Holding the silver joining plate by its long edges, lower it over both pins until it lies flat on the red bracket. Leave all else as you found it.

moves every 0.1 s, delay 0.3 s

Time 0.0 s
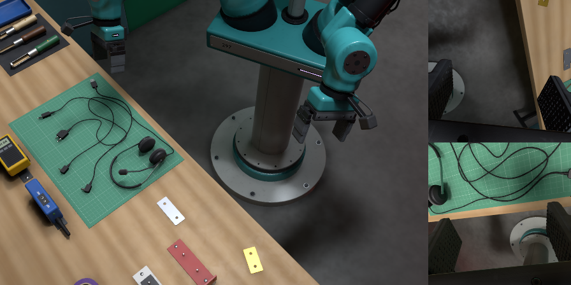C556 R432724461491590457442530576094 L560706389482592464407472477094

hold
L495502499500499499500
L487505497500498498500
L478509495499497498500
L472512494499495497500
L464516492499494495500
L458517491499493495500
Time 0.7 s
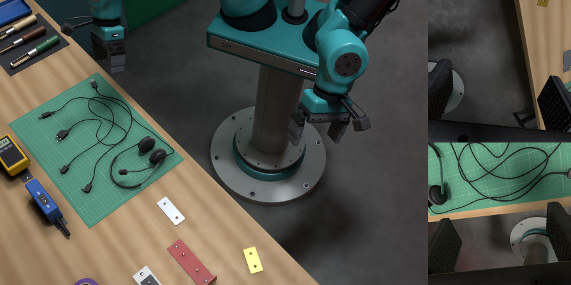C556 R432724461491590457442530576094 L557707388484592464407474475094

L455518490499493495500
L454518490498493494460
L454519490498493494500
L455519491498493494500
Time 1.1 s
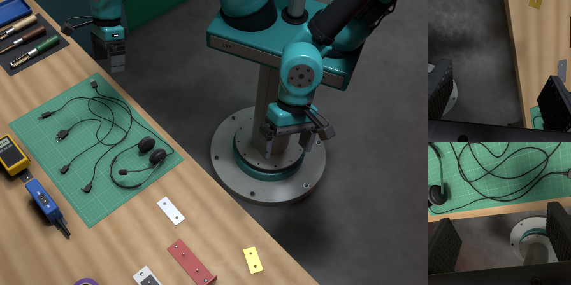C556 R432724461491590457442530576094 L540714385494592461408480466094

L455518491498492494500
L454518491498492495500
L454519490499493495500
L455519490499493494500
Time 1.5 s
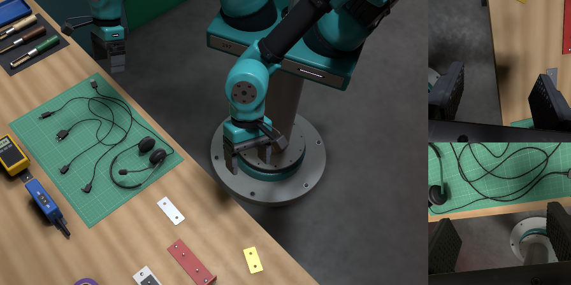C556 R432724461491590457442530576094 L520722380507591459411487457068

L455519491498493494500
L456521491498493494500
L458525491498493495500
L462530492498493495500
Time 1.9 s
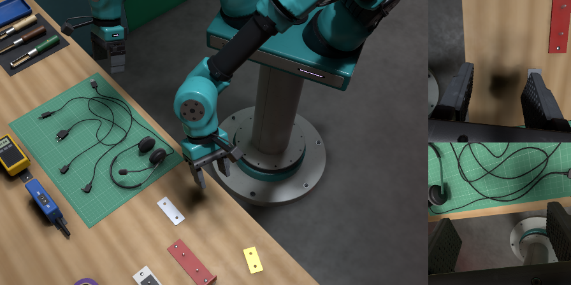C556 R432724461491590457442530576094 L500730376520589459416494447054

L468531494498494496500
L477528495499497497500
L485522496499499499500
L491516498
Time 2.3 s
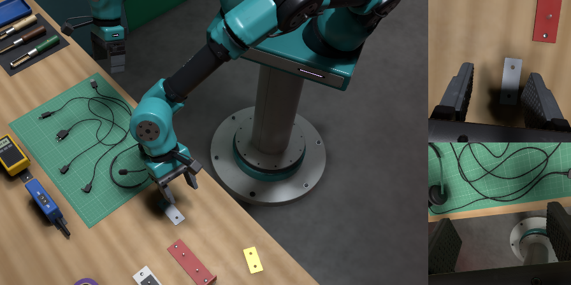C556 R432724461491590457442530576094 L485740373530586459421499439054

L495509499
L499504500500500500500
hold
hold
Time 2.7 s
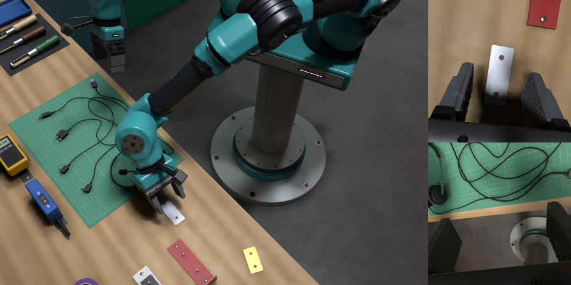C556 R432724461491590457442530576094 L477750371534585459423500436054

L500503499500500500490
L500506498
L500510498500499500500
L500511498
L500511499
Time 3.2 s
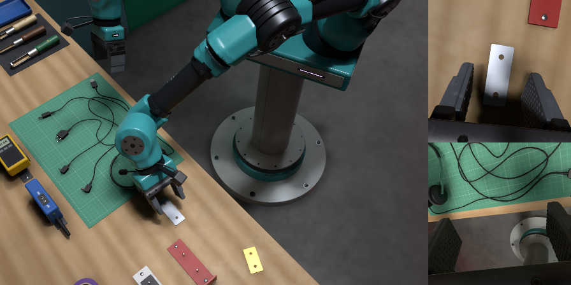C556 R432724461491590457442530576094 L477751371534585459423500436053

L500509500
L500506500
L500505499
hold
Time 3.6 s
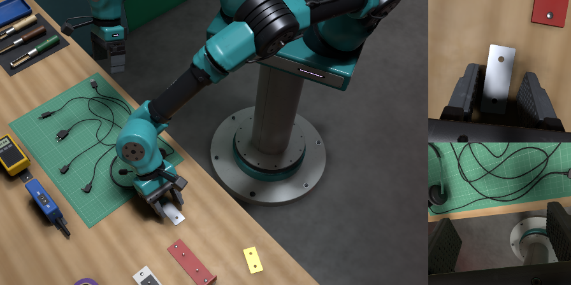C556 R432724461491590457442530576094 L477756370534585460424500435044

hold
L500502500500500500460
L500502500500500500460
L500502500499500500460
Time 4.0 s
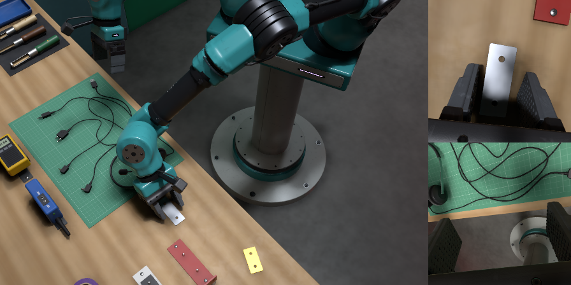C556 R432724461491590457442530576094 L477757370534585460424500435045

L500502499499500500463
hold
L500502499500500501500
hold
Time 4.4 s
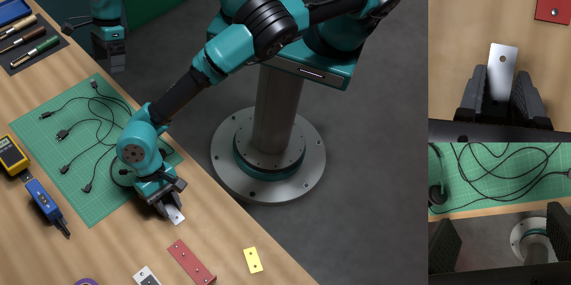C556 R432724461491590457442530576094 L477757371535585460424500436030

L500496500
L501489499
L503479498
L507474495
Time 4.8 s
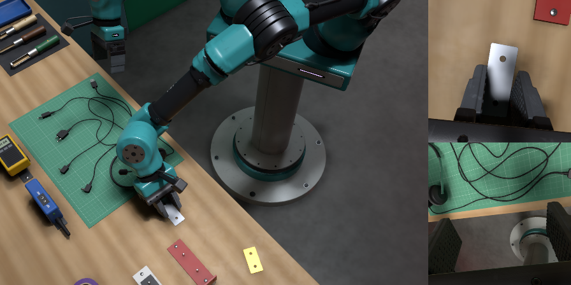C556 R432724461491590457442530576094 L477757370534585460424500436029

L516474489
L526478482500499500500
L533487477
L535495475
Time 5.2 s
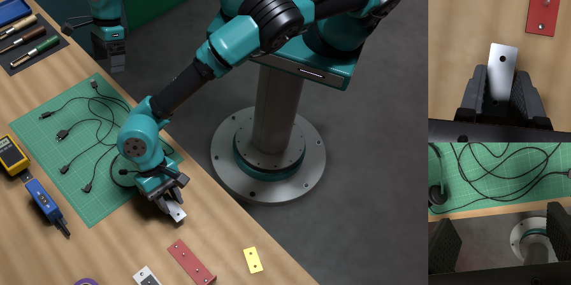C556 R432724461491590457442530576094 L478749369534585459423500436029

L530500479500499499500
L524501483
L517502489
L511500493
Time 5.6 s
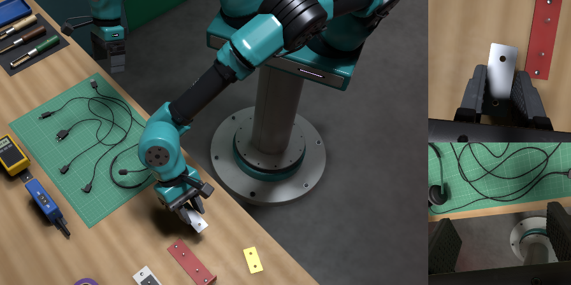C556 R432724461491590457442530576094 L491743360534585460424500435029

L505500496
hold
L500500500
hold
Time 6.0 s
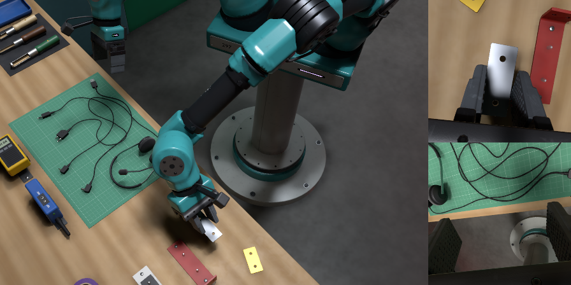C556 R432724461491590457442530576094 L499744355535585460425500434029

L500500499
L497501494
L493502487
L488503479500499501500
L485505474
L485508471
